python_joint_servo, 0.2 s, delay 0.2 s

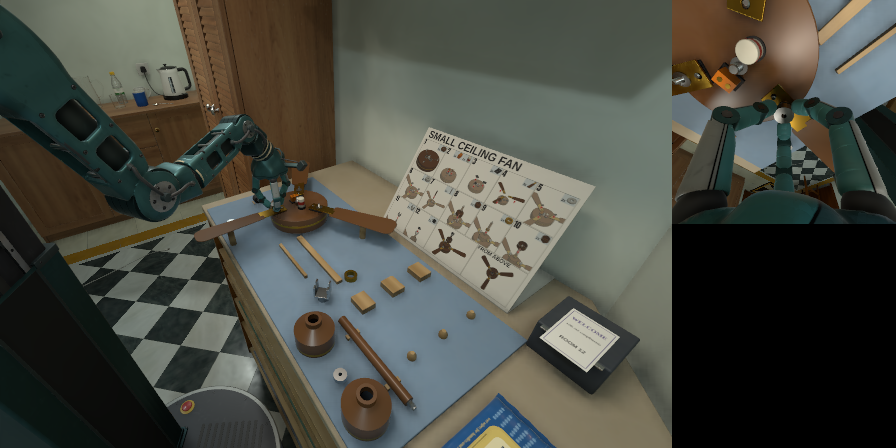R joints -64 16 86 -11 -64 -163, 300 402 94, 0 0 -100, -67 -74 0, 22, tips 0 -19 153, 17 10 153, -16 9 153. Torso joints 838. Base. Camera 441 -378 566, 3 81 -58, 100 -6 -2
arm.servo_j([-1.114, 0.275, 1.509, -0.199, -1.111, -2.837])
arm.gripper.move(0.022)
arm.move_thumb(0.000, -0.019, 0.153)
arm.move_index(0.017, 0.010, 0.153)
arm.move_middle(-0.016, 0.009, 0.153)
torso.move(0.838)
base.move(0.000, 0.000, 0.000)

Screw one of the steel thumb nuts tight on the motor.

arm.servo_j([-1.201, 0.352, 1.385, -0.576, -1.337, -2.149])
arm.gripper.move(0.003)
arm.move_thumb(0.000, -0.005, 0.144)
arm.move_index(-0.005, -0.003, 0.140)
arm.move_middle(0.004, -0.002, 0.140)
